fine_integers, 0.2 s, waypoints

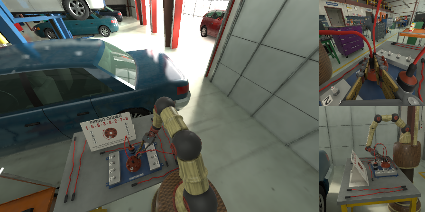R 408 221 127, -59 75 -30, 79 61 0, 17. Base. Camera 56 166 1013, 66 -23 -71, -32 -95 0
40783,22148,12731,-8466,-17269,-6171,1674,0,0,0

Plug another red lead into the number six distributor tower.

40799,22270,12364,-8477,-17276,-6185,6,8,-4,1
